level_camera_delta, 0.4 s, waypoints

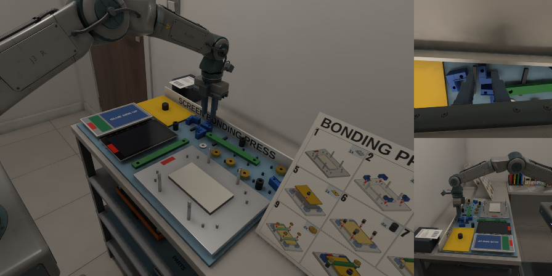R 38 434 769, 0 100 -1, 79 -1 -61, 27. Base. Camera 1323, 4 58 82, 100 -7 0

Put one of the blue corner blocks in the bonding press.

R500535501500500500500 B500500500
